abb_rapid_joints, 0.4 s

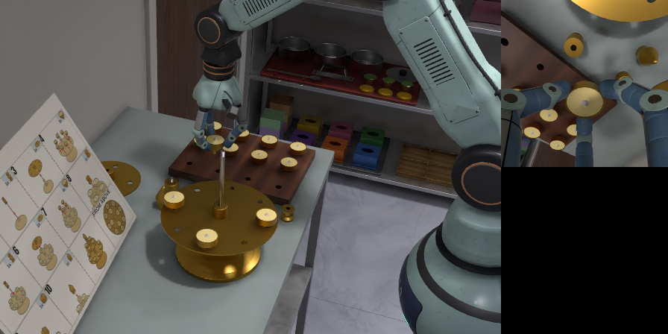R joints 29 26 96 5 51 -23, 445 -246 142, 0 0 -100, 99 -14 0, 34, tips 0 -24 146, 21 13 147, -23 13 146. Torso joints 279. Base. Camera 394 942 901, -2 -82 -57, -100 -2 6
MoveAbsJ [28.5,26.1,95.7,4.6,51.3,-22.9], vmax, fine, tool0;
g_MoveTo 33.8;
Set_thumb [0.0,-24.2,146.3];
Set_index [21.1,12.7,146.5];
Set_middle [-22.5,12.8,146.2];
Set_torso [279.0];
Set_base [0.0,0.0,0.0];

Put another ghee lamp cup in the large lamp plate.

MoveAbsJ [22.4,13.5,112.7,3.6,47.0,-24.7], vmax, fine, tool0;
g_MoveTo 19.1;
Set_thumb [0.0,-15.9,143.2];
Set_index [8.9,4.7,140.5];
Set_middle [-11.4,6.6,141.7];
